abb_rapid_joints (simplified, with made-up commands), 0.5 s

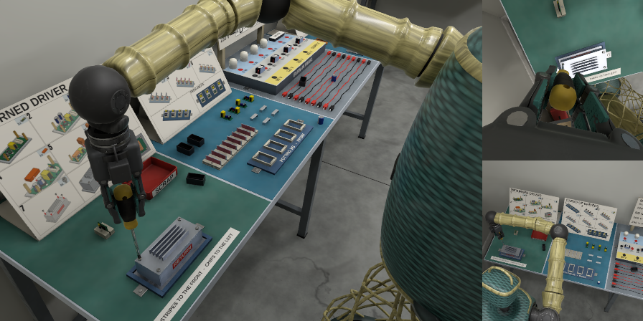R joints 102 -2 84 88 -77 -84 -55, 618 312 216, -1 0 -100, -58 -82 0, 31. Torso joints 635. Base. Camera 197 647 726, 37 -69 -62, -87 -49 3
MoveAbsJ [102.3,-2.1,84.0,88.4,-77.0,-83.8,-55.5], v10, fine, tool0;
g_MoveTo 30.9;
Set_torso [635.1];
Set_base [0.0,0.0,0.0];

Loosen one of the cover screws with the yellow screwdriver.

MoveAbsJ [99.4,-1.8,86.8,88.8,-80.2,-86.6,-114.1], v30, fine, tool0;
g_MoveTo 25.4;
